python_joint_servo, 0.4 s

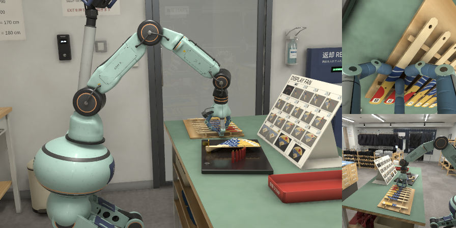R joints 8 28 91 18 52 -108, 512 -17 16, 1 22 -97, 3 97 22, 25, tips 0 -23 132, 16 11 131, -15 11 131. Torso joints 164. Base. Camera 110 -1499 452, 12 97 -22, 99 -13 -3
arm.servo_j([0.138, 0.488, 1.595, 0.320, 0.914, -1.876])
arm.gripper.move(0.025)
arm.move_thumb(0.000, -0.023, 0.132)
arm.move_index(0.016, 0.011, 0.131)
arm.move_middle(-0.015, 0.011, 0.131)
torso.move(0.164)
base.move(0.000, 0.000, 0.000)

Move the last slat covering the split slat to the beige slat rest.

arm.gripper.move(0.036)
arm.move_thumb(0.000, -0.025, 0.133)
arm.move_index(0.022, 0.012, 0.133)
arm.move_middle(-0.022, 0.012, 0.133)
